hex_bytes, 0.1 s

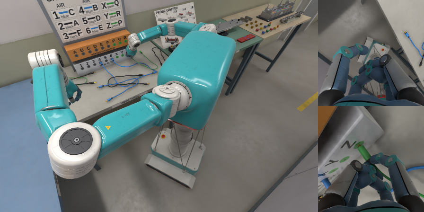R -220 698 1064, -30 83 47, 46 56 -69, 0, tips 0 16 97, 7 0 121, 0 -16 73, -8 0 121. L -349 482 407, -13 98 15, -67 -20 72, 0, tips 0 -17 97, 15 0 123, 0 16 72, -15 0 123. Base. Camera 1597, 1 78 62, 100 -1 0

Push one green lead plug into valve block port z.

8017E2812800800800FFF80080980E8008008008008008008008008007FE7FC7FD800800800FFF800800800800800800800800800800800800800800800
